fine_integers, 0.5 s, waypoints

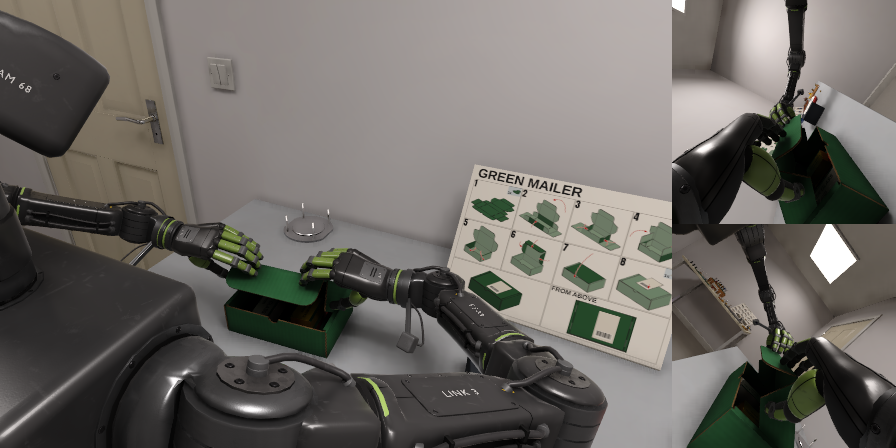R 470 -41 956, 10 77 -63, -26 63 73, 62, tips 16 7 124, 22 82 125, 5 85 125, -12 77 122, -27 79 109. L 451 122 958, 39 -61 -69, 19 79 -58, 76, tips 15 0 124, 21 -91 125, 4 -91 125, -12 -92 122, -27 -92 108. Base. Camera -121 -380 1488, 77 40 -50, 45 -89 -1
46996,-4070,95629,-2937,26512,12398,6157,1579,700,12438,2154,8215,12507,498,8500,12502,-1234,7719,12192,-2745,7883,10916,45077,12242,95829,664,25422,-8938,7598,1490,-28,12384,2115,-9119,12549,419,-9134,12519,-1225,-9212,12178,-2697,-9173,10821,0,0,0

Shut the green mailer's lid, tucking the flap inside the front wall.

47000,-4335,95591,-2342,27628,11646,5874,1485,840,12437,2153,8125,12513,483,8255,12497,-1230,7729,12188,-2750,7901,10914,45656,15949,98475,-21,25975,-7826,7477,1480,-200,12477,2110,-9113,12545,431,-9147,12519,-1219,-9235,12170,-2782,-9287,10819,-1,-5,2
